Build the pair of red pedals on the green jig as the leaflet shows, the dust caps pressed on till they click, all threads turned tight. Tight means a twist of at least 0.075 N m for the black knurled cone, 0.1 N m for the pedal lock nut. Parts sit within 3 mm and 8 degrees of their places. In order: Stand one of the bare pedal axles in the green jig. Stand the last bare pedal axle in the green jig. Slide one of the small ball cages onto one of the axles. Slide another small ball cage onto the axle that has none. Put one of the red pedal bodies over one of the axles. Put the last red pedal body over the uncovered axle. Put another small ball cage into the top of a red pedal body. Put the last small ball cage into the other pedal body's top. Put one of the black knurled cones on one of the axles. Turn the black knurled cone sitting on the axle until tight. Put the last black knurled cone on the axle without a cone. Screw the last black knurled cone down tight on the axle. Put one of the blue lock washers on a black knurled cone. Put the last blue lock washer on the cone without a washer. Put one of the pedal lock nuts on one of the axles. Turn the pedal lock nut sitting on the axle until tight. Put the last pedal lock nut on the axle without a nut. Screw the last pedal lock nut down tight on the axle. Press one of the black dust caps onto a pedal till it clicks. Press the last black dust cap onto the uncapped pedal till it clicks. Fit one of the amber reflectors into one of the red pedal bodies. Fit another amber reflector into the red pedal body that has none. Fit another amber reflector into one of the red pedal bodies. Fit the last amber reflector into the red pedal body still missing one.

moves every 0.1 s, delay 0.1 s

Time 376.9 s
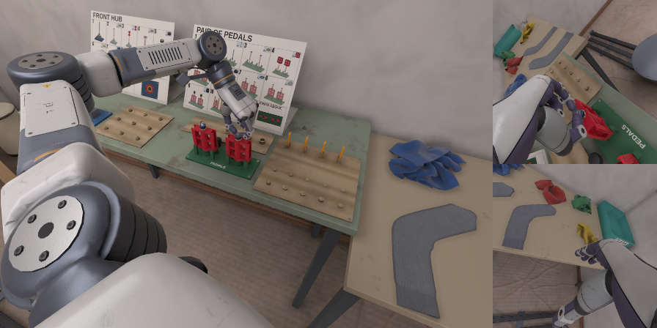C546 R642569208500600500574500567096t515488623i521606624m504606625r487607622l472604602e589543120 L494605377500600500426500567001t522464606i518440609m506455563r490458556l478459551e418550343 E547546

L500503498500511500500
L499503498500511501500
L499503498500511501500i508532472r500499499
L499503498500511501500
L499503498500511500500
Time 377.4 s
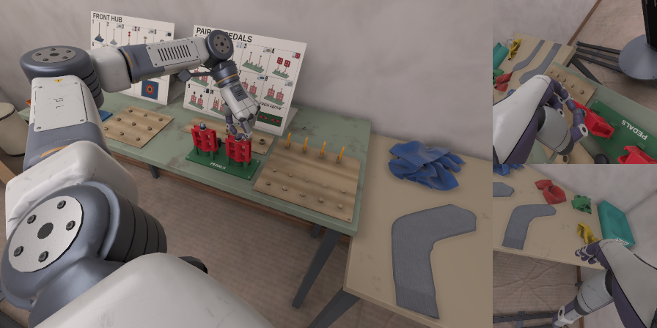C546 R642570208500600500574500567096t515488623i521606624m504606625r487607622l472604602e589543119 L494605377500600500439500579001t524463606i518439609m506455563r490457556l478459551e422549345 E547546

L499503498500510500500
Lt496473478i508532471
L498503497500503501500
L498503497
hold
Lt498479485i506527479
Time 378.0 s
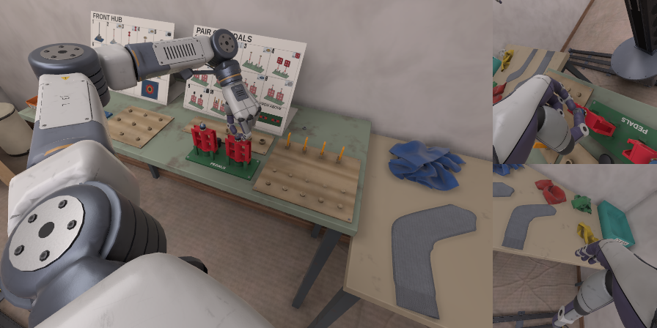C546 R642570208500600500574500567096t515488623i521606624m504606625r487607622l472604602e589543119 L494605377500600501445500584001t525463606i518439609m506455563r490457556l478459551e424549346 E547546

Lt498492496i502511495
Lt500501500i500499500
Lt500503500i500496500
Lt500505500i499494500
Lt497508501i499493499m500501505r500501504l500500503
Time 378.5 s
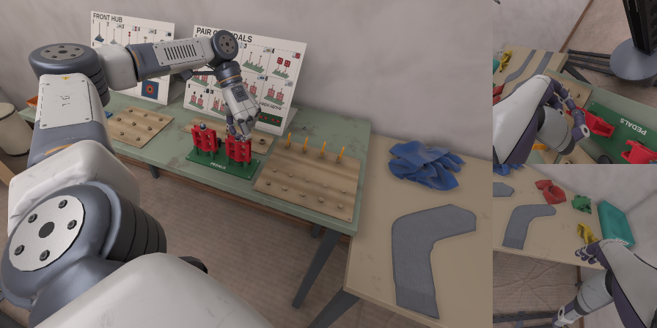C546 R642570208500600500574500567096t515488623i521606624m504606625r487607622l472604602e589543119 L494606376500600500446500584006t525466606i518437609m506455563r490457556l478459551e424549347 E547546

Lt495507501i500497499m500502507r500501503l500501503
Lt493505500i500500499m500501508r500502507l501502506
Lt494502500m500500506r500501504l500501503
Lt497499500m500500505l500500502
Li500501500r500500502l500500502
